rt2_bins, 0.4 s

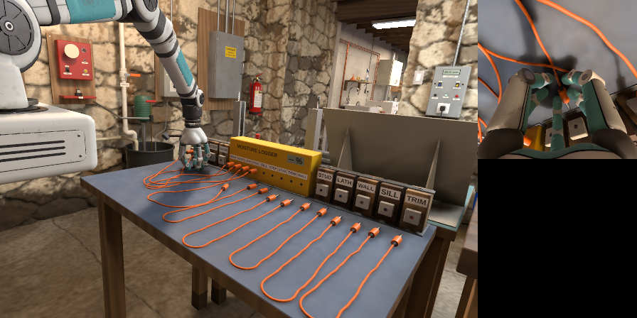R 669 303 776, 5 0 -100, 100 6 5, 35, tips 0 -25 147, 23 -7 146, 15 21 147, -15 21 147, -24 -8 147. Base. Camera 5 -519 1074, 72 65 -24, 68 -74 6

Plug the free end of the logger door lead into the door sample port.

0 128 128 128 128 128 128 244 128 134 128 123 130 128 129 131 128 132 123 128 134 130 128 128 128 128
